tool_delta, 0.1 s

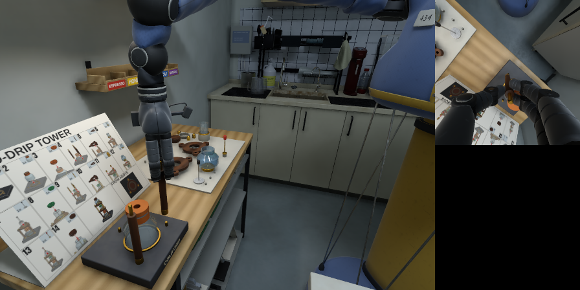R -136 292 499, 1 100 -1, 33 -1 -95, 6, tips 0 -15 176, 15 12 178, -15 14 178. Base. Camera 492, 0 40 91, 100 -1 0

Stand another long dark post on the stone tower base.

R499499513500500500494t500505498i500496499m500497499 B500500500
